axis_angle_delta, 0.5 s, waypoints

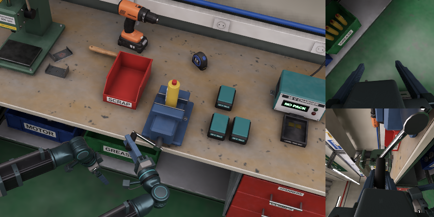R 746 114 916, 0 100 8, -8 8 -99, 24. L 666 171 674, 34 0 -94, 0 -100 0, 80. Camera 292 -705 2206, 38 53 -76, 87 -49 9

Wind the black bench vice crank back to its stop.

right position: 0.9 -1.0 -11.4; rotation: -0.71 -0.70 0.01 40.9; gripper: 2.0
left position: 0.0 0.0 0.0
